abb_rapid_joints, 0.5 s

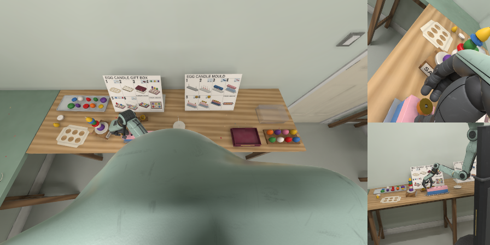R joints -28 9 97 25 -78 -42, 494 330 903, 1 0 -100, 33 94 0, 35, tips 20 29 149, 31 83 150, 9 83 150, -13 48 79. Torso joints 755. Base. Camera 90 -15 1714, 43 -10 -90, -23 -97 0
MoveAbsJ [-28.1,9.4,96.6,24.5,-77.8,-42.1], vmax, fine, tool0;
g_MoveTo 35.0;
Set_thumb [19.7,28.9,148.6];
Set_index [31.0,82.8,149.6];
Set_middle [8.5,83.1,149.7];
Set_ring [-13.3,47.9,79.4];
Set_torso [755.0];
Set_base [0.0,0.0,0.0];

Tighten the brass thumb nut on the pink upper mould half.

MoveAbsJ [-25.3,23.3,76.4,37.3,-98.6,-85.2], vmax, fine, tool0;
g_MoveTo 26.2;
Set_thumb [19.7,33.9,148.6];
Set_index [31.0,78.8,149.6];
Set_middle [8.5,78.1,149.7];
Set_ring [-13.3,48.3,79.0];
